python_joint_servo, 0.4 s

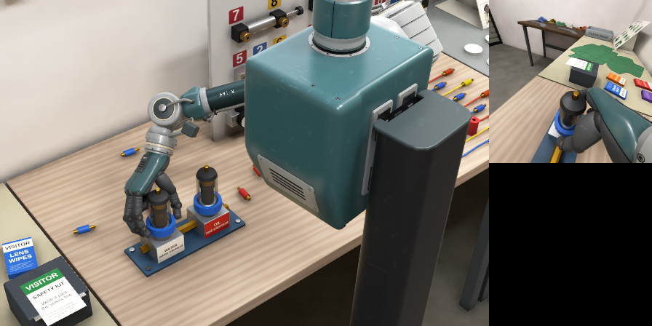R joints 48 24 -77 72 -78 63 134, 423 39 81, -46 4 -89, 9 100 0, 64, tips 15 7 124, 23 86 125, 6 87 125, -10 40 66, -22 40 59. Torso joints 858. Base. Camera -480 708 1136, 55 -55 -63, -71 -71 1
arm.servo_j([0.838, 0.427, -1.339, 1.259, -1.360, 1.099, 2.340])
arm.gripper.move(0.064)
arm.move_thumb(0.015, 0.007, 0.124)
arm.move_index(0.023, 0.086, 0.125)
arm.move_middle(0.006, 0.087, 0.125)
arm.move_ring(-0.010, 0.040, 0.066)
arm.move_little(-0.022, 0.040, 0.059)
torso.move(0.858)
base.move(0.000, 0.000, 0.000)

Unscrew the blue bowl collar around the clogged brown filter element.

arm.servo_j([0.885, 0.328, -1.365, 1.120, -1.330, 1.260, 2.153])
arm.gripper.move(0.037)
arm.move_thumb(0.017, 0.042, 0.118)
arm.move_index(0.023, 0.067, 0.123)
arm.move_middle(0.006, 0.070, 0.123)
arm.move_ring(-0.010, 0.040, 0.063)
arm.move_little(-0.021, 0.040, 0.057)
